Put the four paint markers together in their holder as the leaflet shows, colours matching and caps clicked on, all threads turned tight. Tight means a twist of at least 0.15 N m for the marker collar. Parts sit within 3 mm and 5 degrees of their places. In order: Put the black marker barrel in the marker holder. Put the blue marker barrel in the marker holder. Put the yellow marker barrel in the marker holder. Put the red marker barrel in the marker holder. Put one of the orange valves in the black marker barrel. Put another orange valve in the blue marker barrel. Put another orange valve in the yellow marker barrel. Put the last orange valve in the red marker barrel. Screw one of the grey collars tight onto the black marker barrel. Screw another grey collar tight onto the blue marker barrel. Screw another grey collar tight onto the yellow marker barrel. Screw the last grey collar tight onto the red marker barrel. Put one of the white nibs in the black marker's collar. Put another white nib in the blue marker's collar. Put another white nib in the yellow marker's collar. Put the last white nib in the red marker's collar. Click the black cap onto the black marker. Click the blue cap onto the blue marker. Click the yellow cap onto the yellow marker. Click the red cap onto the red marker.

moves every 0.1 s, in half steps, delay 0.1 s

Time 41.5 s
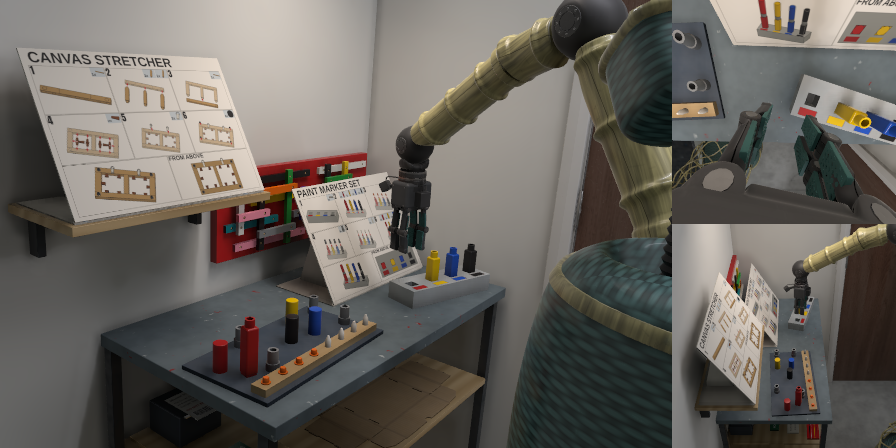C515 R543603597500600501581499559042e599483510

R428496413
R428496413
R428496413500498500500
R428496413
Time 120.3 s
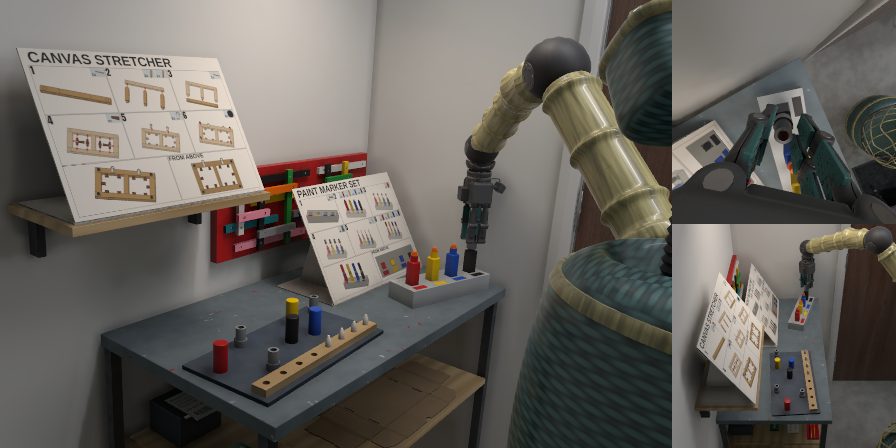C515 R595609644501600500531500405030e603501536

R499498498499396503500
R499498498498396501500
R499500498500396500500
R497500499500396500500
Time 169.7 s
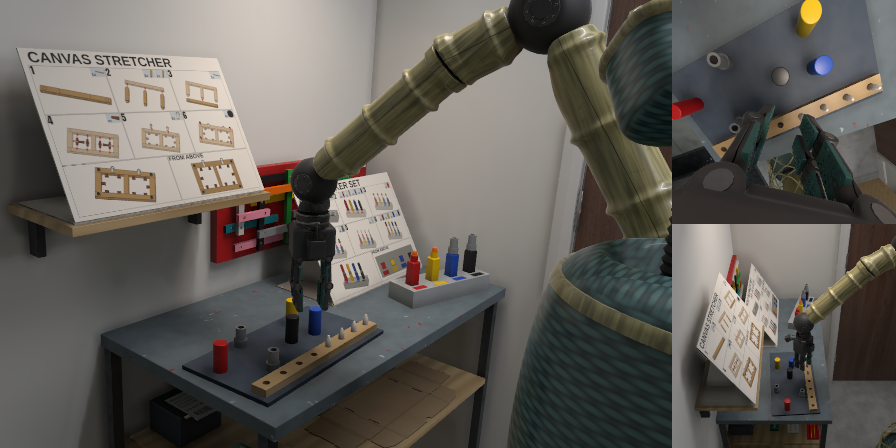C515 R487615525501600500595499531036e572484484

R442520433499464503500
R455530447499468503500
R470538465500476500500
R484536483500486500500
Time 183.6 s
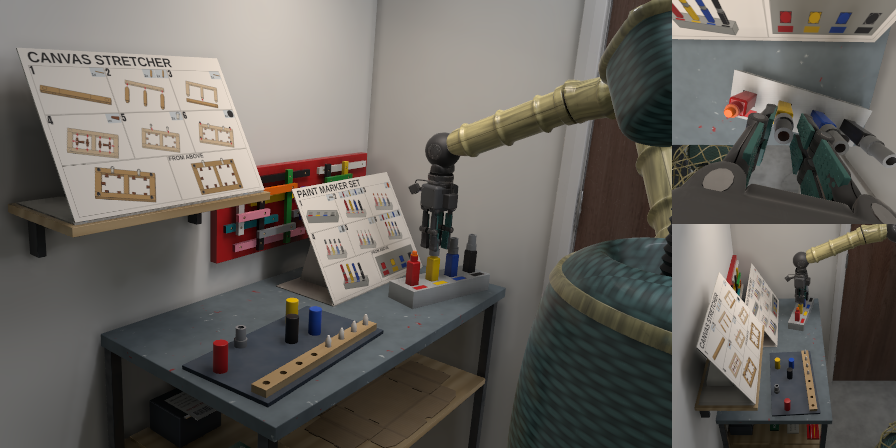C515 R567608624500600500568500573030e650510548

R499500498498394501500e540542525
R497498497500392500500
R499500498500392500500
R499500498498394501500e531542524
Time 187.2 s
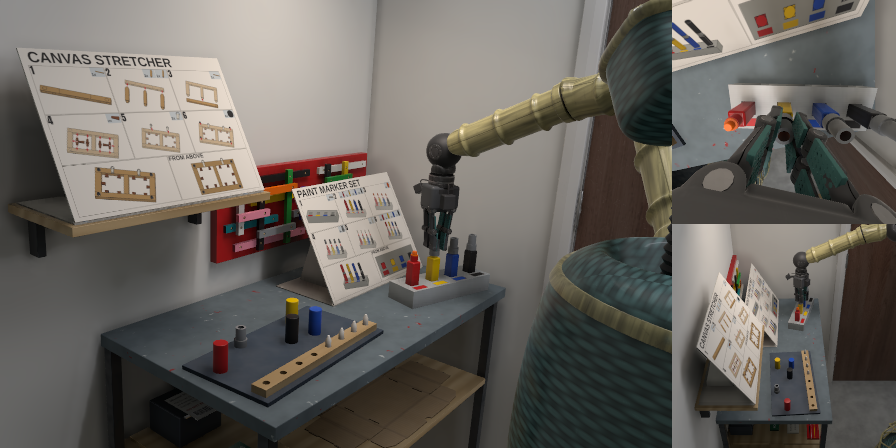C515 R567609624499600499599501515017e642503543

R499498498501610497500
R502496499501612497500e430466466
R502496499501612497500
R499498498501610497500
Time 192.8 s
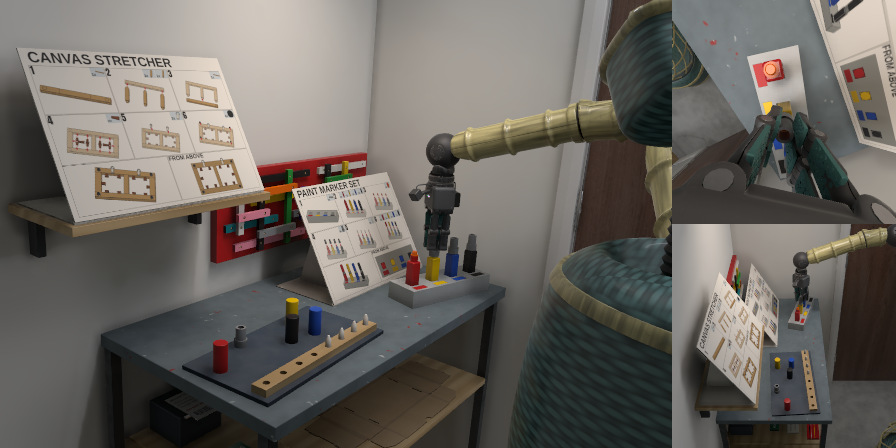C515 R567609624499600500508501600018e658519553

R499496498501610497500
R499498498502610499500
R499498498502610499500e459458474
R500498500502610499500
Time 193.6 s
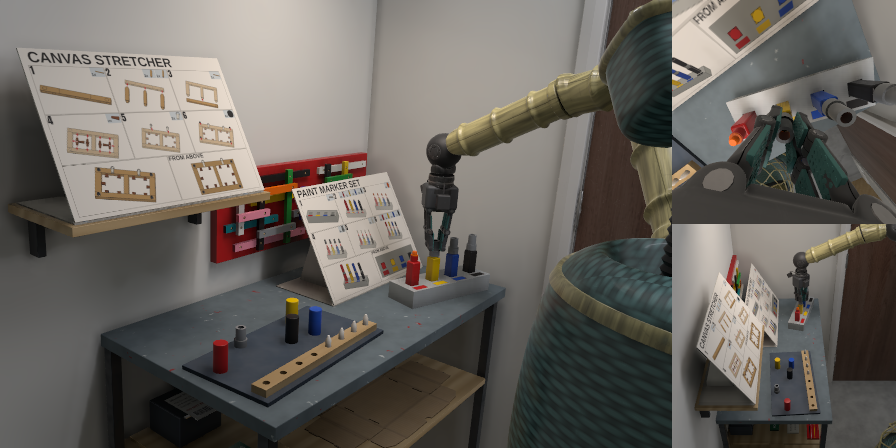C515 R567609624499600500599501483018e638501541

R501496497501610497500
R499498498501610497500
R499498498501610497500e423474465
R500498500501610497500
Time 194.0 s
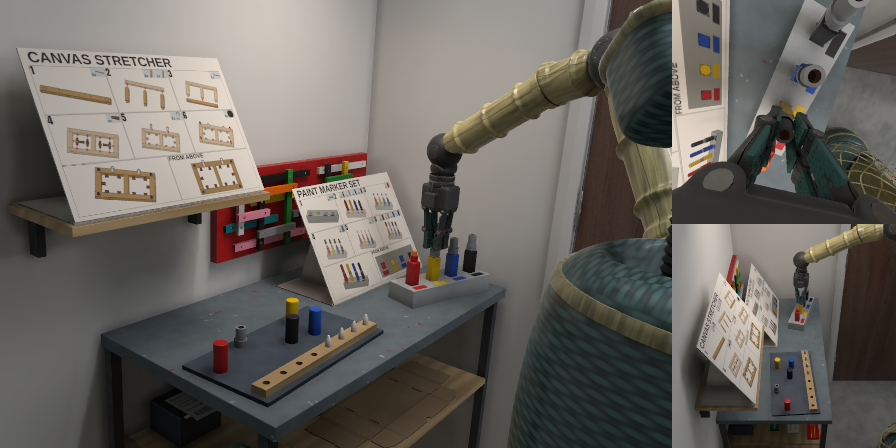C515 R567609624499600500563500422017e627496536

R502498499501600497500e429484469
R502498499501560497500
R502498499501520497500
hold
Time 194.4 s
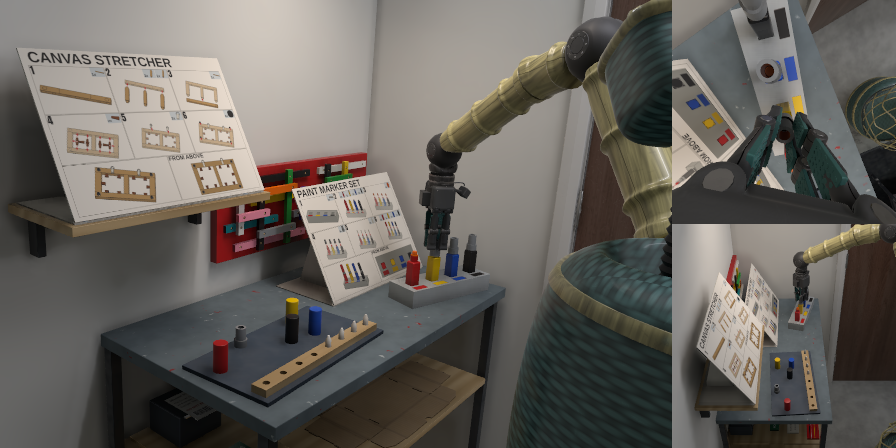C515 R567609624500600500510500400017e614493530

hold
hold
R499500498500484500512
R499500498500464500500
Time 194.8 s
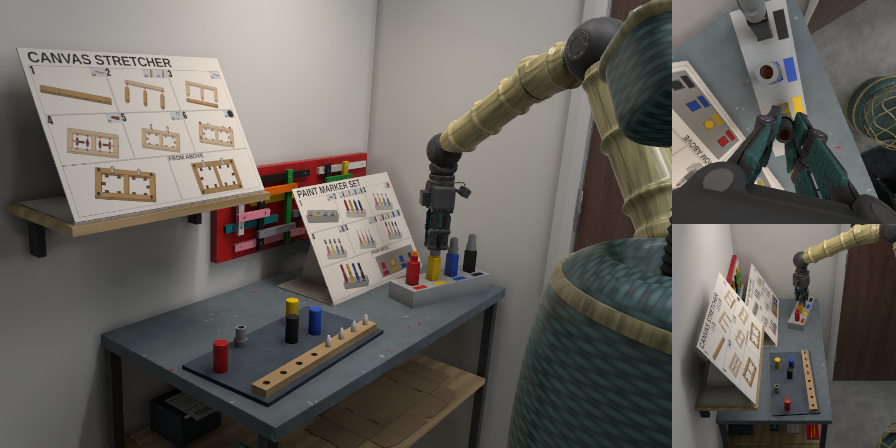C515 R567609624500600500514500401017e615493530

R499500498500434500500
R499500498500406500500e566516529
R499498498498394501500
R500498500498392501500e576528538
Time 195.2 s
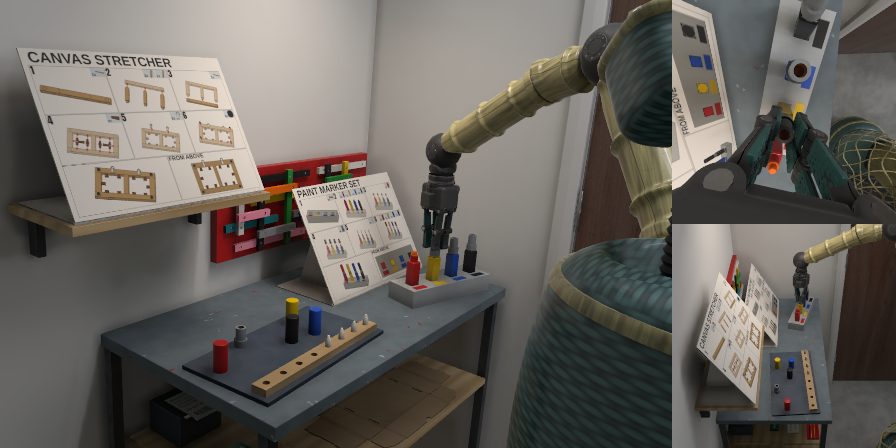C515 R567609624500600500562500422018e622495533

R498498501498392501500
R499500498498392501500
R499500498498392501500e564538534
R497500499500392500500
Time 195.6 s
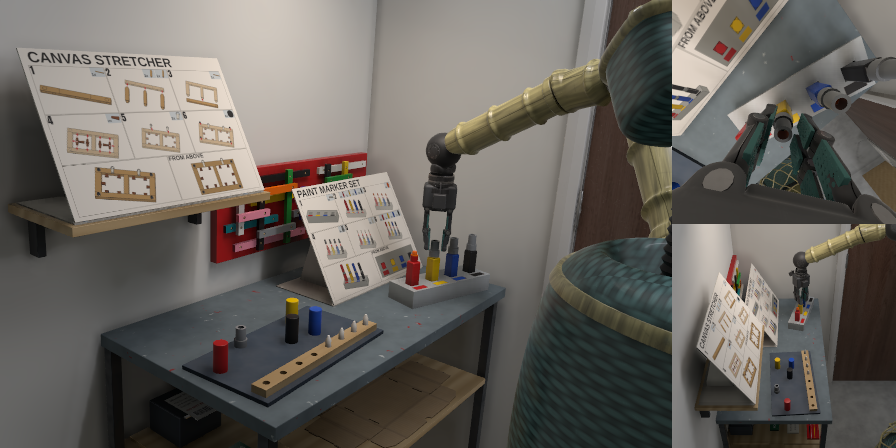C515 R567609624500600500600500502030e641503543

R500500500500392500500e556542531
R499500498498392501500
R499500498498392501500
R497500499498392501500e542542528
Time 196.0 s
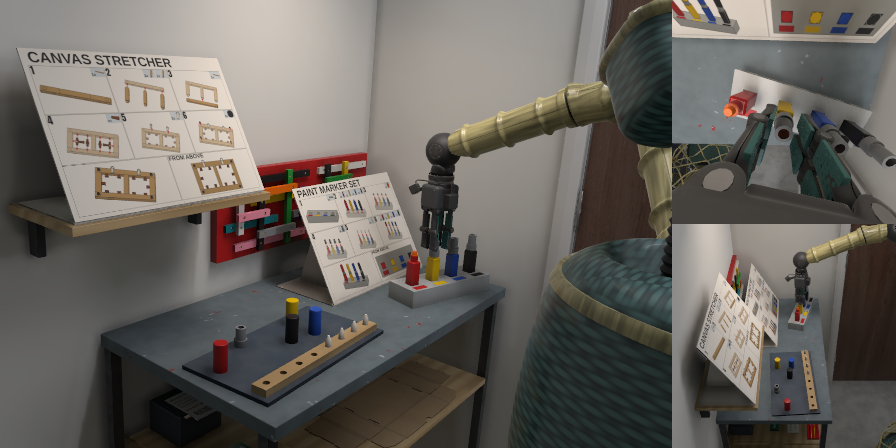C515 R567609624500600500568500574030e652512549

R497500499500392500500
R500498500500392500500e536542524
R499500498498392501500
R499500498498392501500
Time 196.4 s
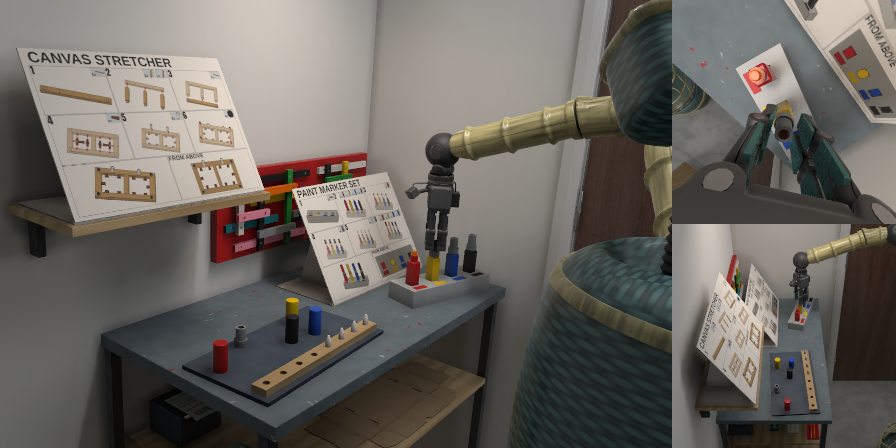C515 R567609624500600500503500600030e658518553

R499500498498392501500e525538518
R499498498500390500500
R500498500500390500500
R497500499498392501500e519536516
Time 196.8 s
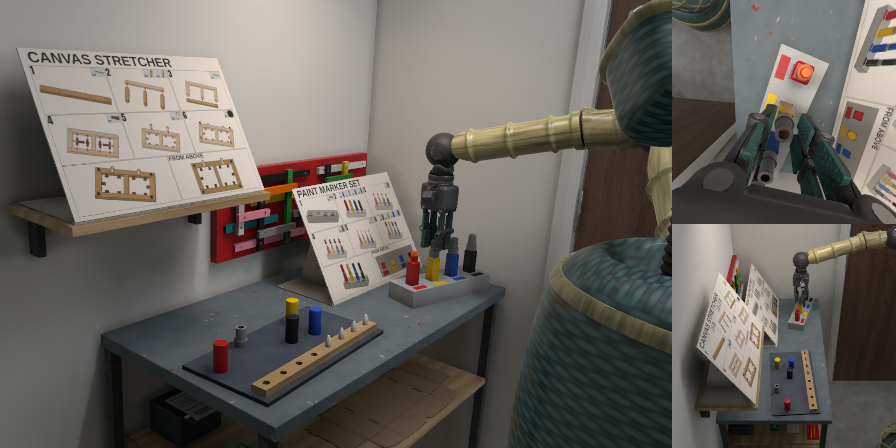C515 R567609624500600500429500570030e663527557

R497500499498392501500
R500500500500392500500
R499498498500394500500e513530512
R498498496498396501500
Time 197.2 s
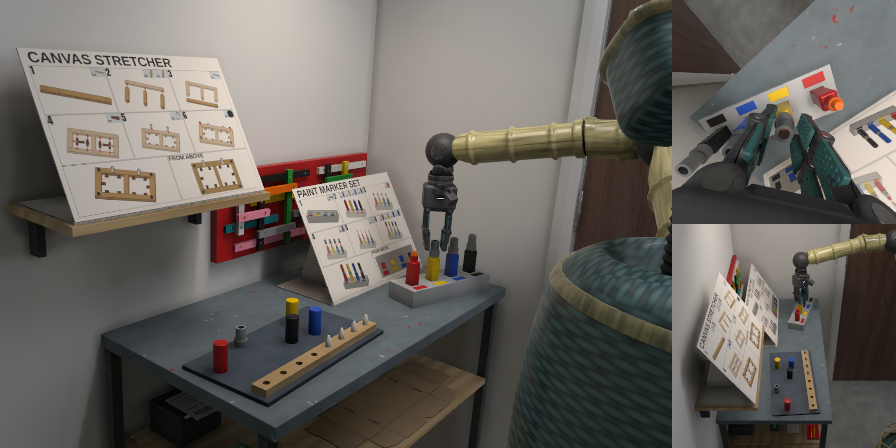C515 R567608624500600500401500487030e667535560

R499500498498398501500
R500500500500400500470
R499498498500430500500e507518506
R499498498500474500500
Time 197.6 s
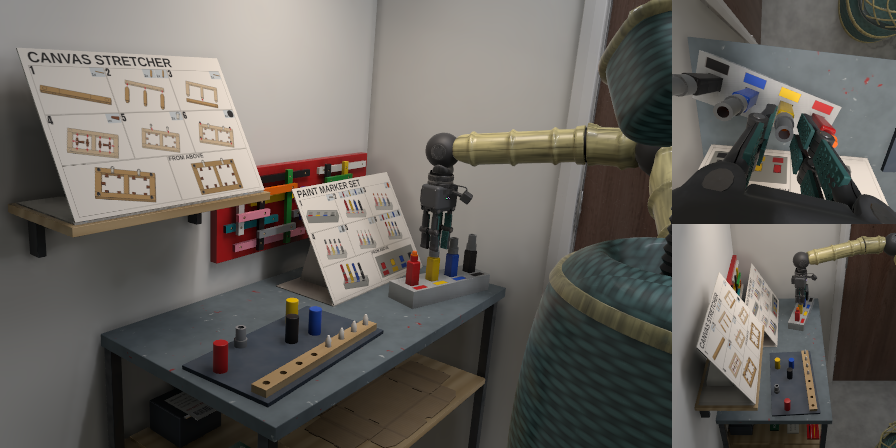C515 R567609624500600500431500428017e669539562

R497500499500530500500
R499500498500578500500
R499500498502602499500e493478492
R499500498502606499500
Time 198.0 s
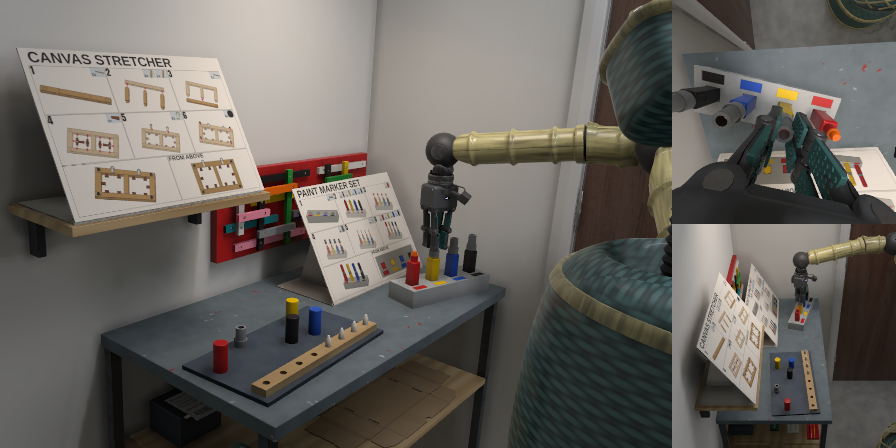C515 R567609624500600500406500466017e668536561

R500500500500606500500
R500500500502606499500e489474489
R499500498502608499500
R500500500502606499500
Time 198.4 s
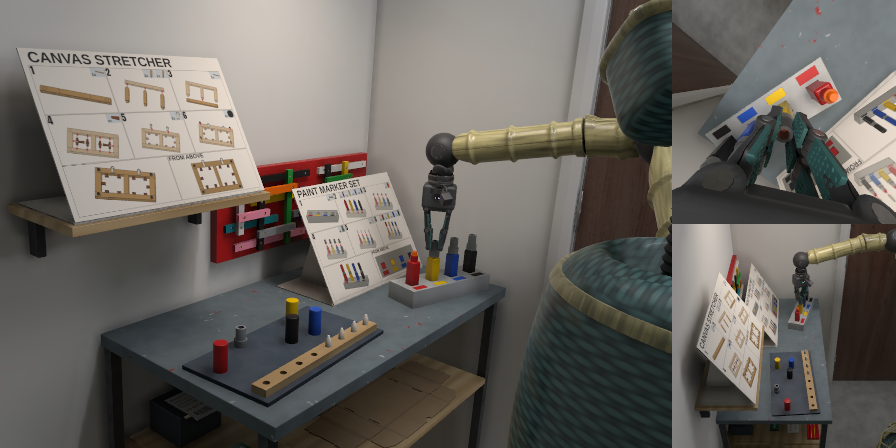C515 R567609624500600500410500544017e666531558

R500498500502606499500e483470485
R500498500501608497500
R500498500502608499500
R499498498502606499500e476464484
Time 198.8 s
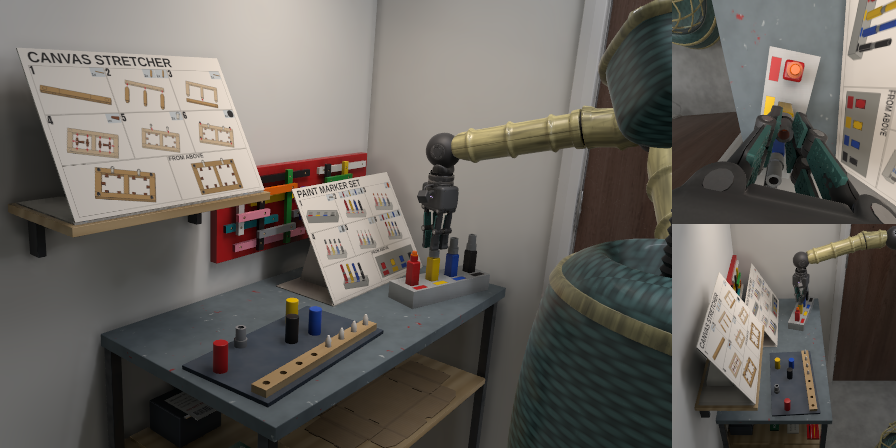C515 R567609624499600499469500595017e661523555

R499498498501606497500
R500498500501606497500e470462480
R500498500501606497500
R501498497501606497500
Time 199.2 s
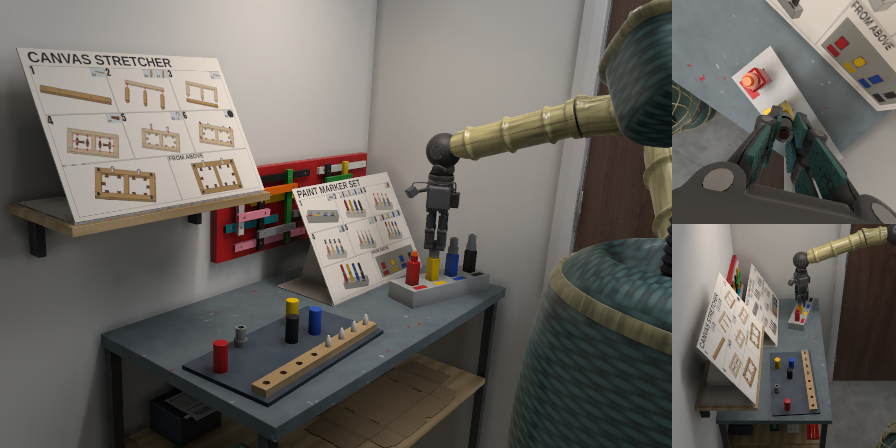C515 R567609624499600500546501589017e655516551

R501498497501606497500e460458475
R499498498501606497500
R500498500501606497500
R500498500501606497500e447460472
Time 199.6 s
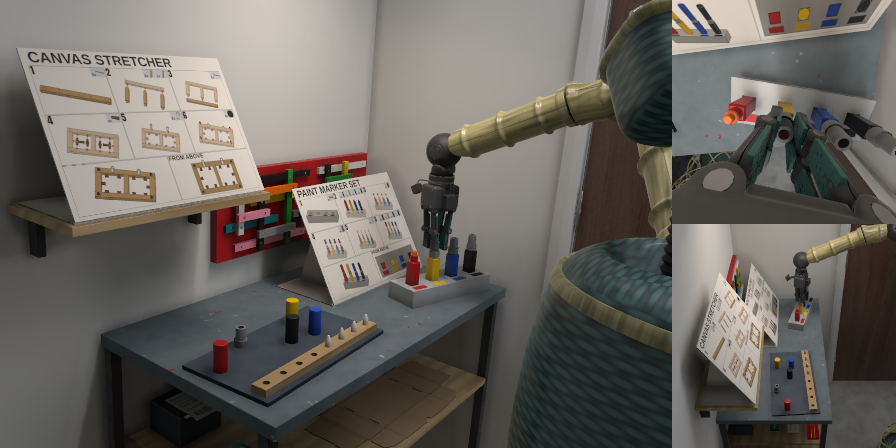C515 R567609624499600500596501529017e646506545

R502498499501608497500
R502498499501608497500
R502498499501606497500e436466466
R499498498501606497500
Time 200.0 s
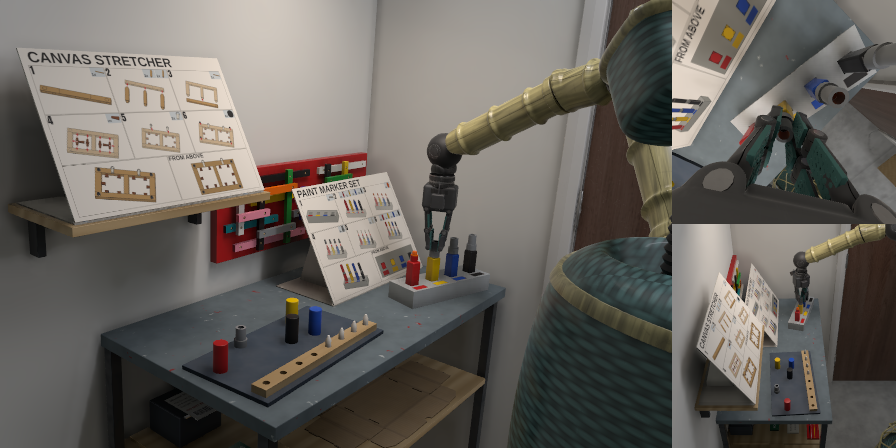C515 R567609624499600500592501460017e637500541

R502498499501606497500e430472466
R502496499501606497500
R502496499501586497500
R502496499501560497500
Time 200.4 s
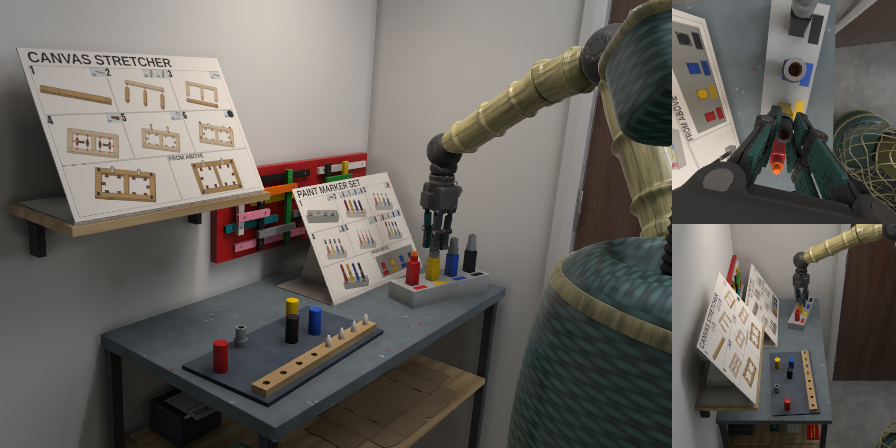C515 R567609624499600500539500408018e623495534

R499498498499536498500e477496490
R502498499500522500500
R502498499500512500500
hold
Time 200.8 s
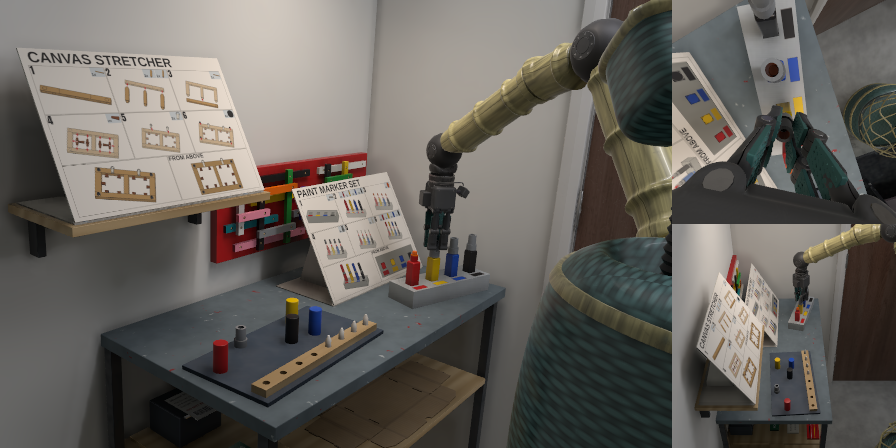C515 R567609624499600500516500401017e616493531

hold
R502498499499502498513
hold
hold
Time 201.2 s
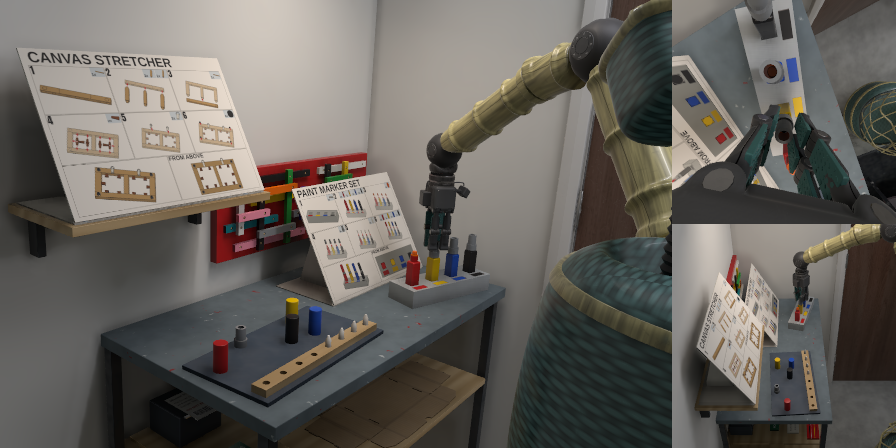C515 R567609624500600500515500401029e616493531

hold
R499494498
R499480498
R493466494501498502500
R477458481501494502500
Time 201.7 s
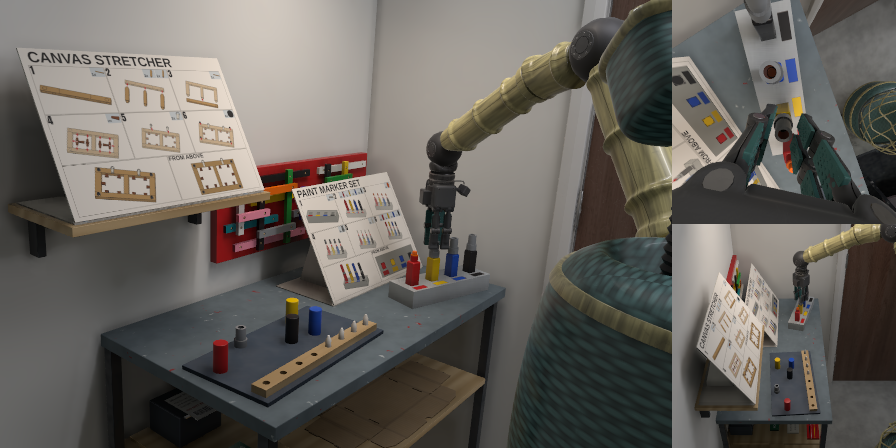C515 R567606624500600500515500401030e616492529

R458462465502490499500
R434478445502486499500e481482469
R419496429501484502500
R416506426501484502500
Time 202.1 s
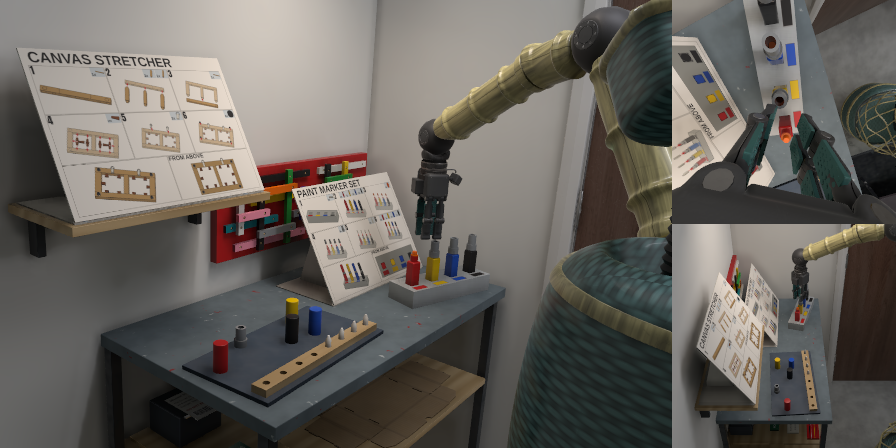C515 R556600615500600501523501403030e612488523

R414512427501484502500
R411514426501484502500e462494477
R414514427501484502506e466496479
R417514428501484502500e463496478
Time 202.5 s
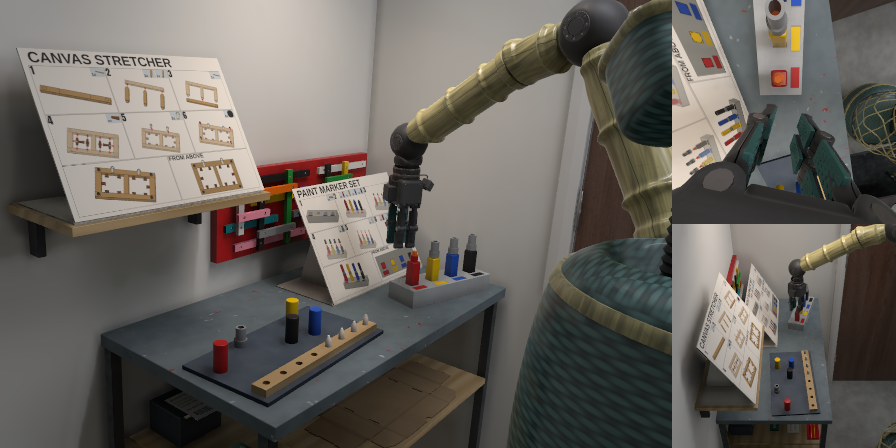C515 R539602601499600502533502406030e605486518

R414514427501482502500
R414514427501482502500
R414516427501484502500
R414516427502484504500e457504479
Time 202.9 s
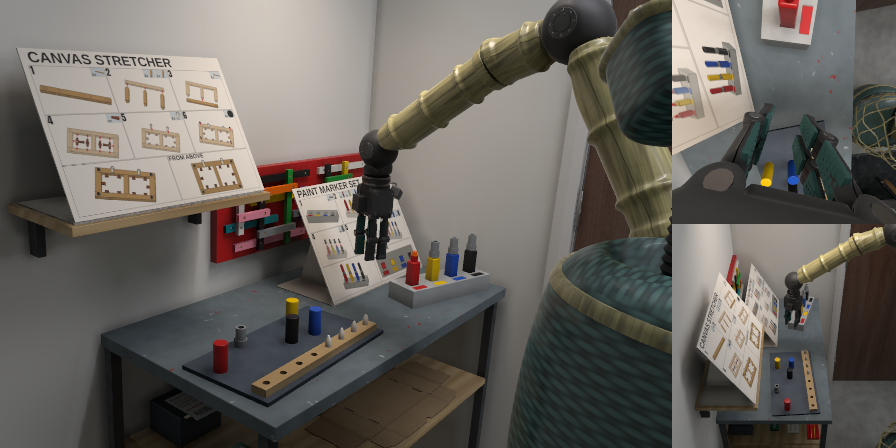C515 R518606584498600503546503411036e592486511

R414514427502484504500e459506480
R415514429501484502500e454508478
R414514427501484502500e451512475
R414514427501484502500e451512475
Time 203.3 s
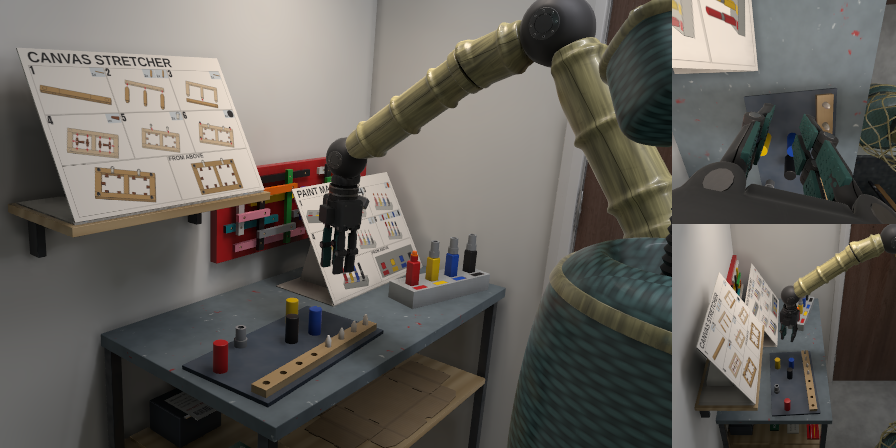C515 R499609568496600504557505418036e581488506

R414514427501482502500e449514475
R414514427503482501500e449516475
R414516427503484501500
R416516426501484502500
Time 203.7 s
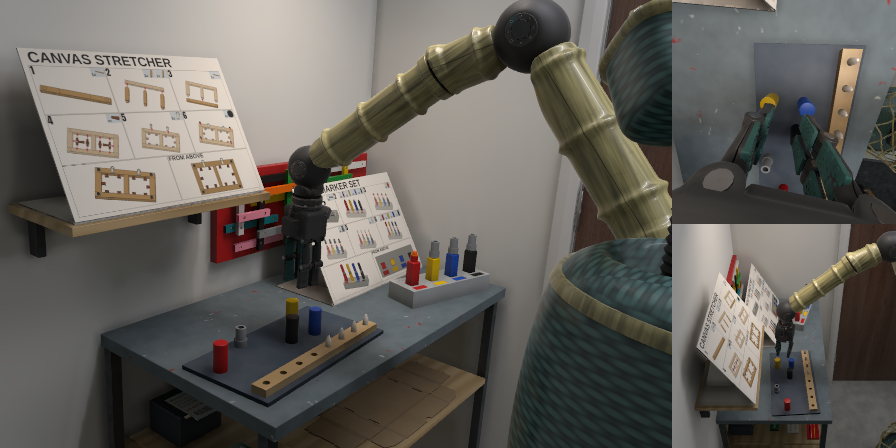C515 R480612553495600505567507426036e569491499

R417516430501484502500
R422520435501484502500
R433528443502486504500e455526486
R454540461501490502500e464524495
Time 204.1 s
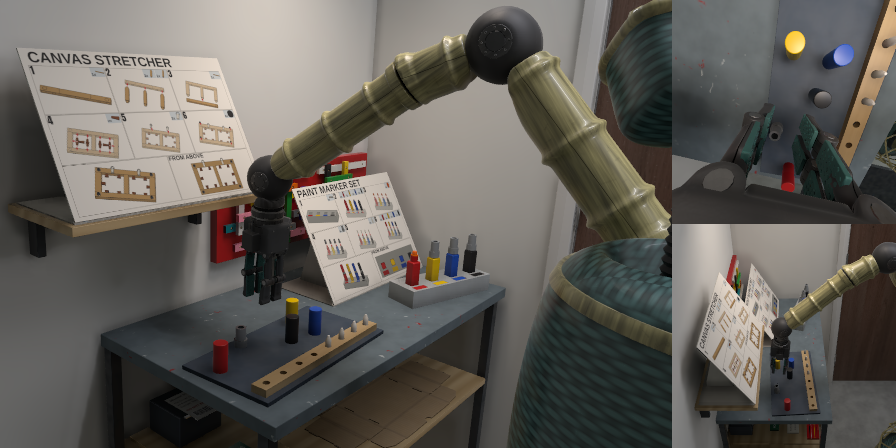C515 R462617538494600505575507434036e558497494

R474540478501494502500e473522502
R490534491501496502500
R499520498
hold
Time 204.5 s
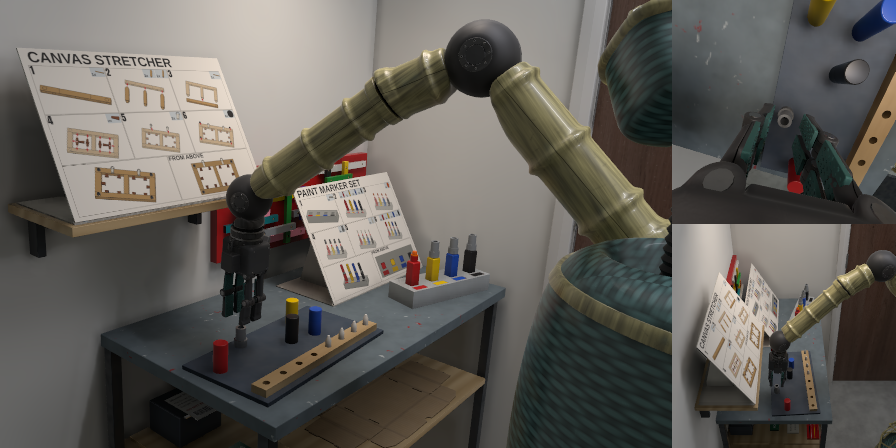C515 R457624534493600505578509438036e554500495

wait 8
R500500500
hold
hold
R500514500
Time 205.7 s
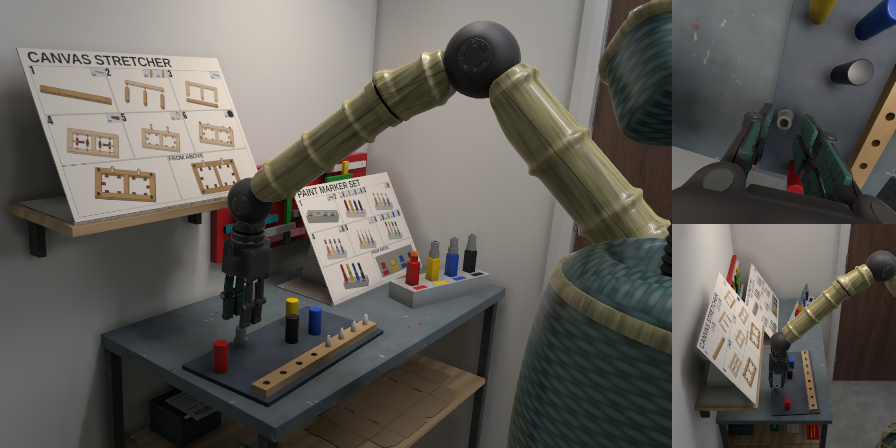C515 R457625534493600505578509438036e554500495

R500526500
R498536501
R498536501
R498528501
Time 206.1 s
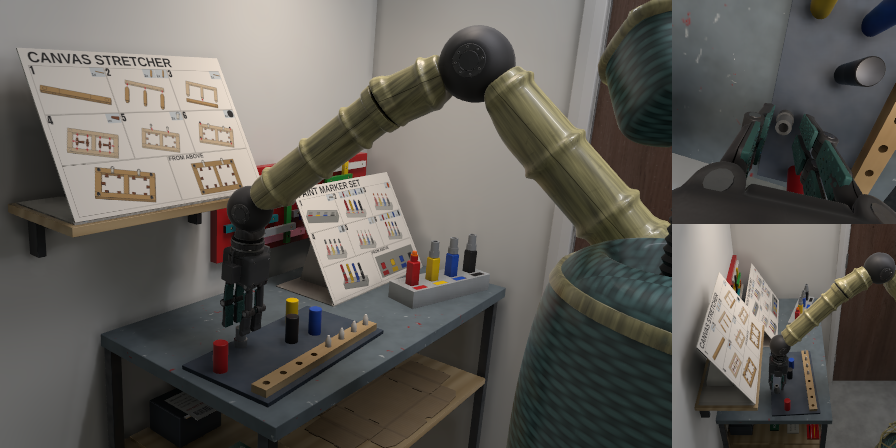C515 R457631534493600505578509438036e551503496

R500518500
hold
hold
R499498498500500500464
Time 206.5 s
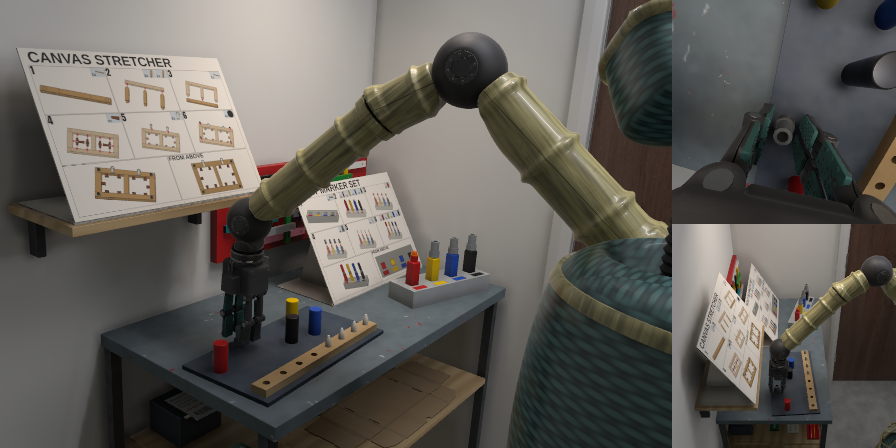C515 R457634534493600505578509438036e550504496

hold
R498500501
hold
hold
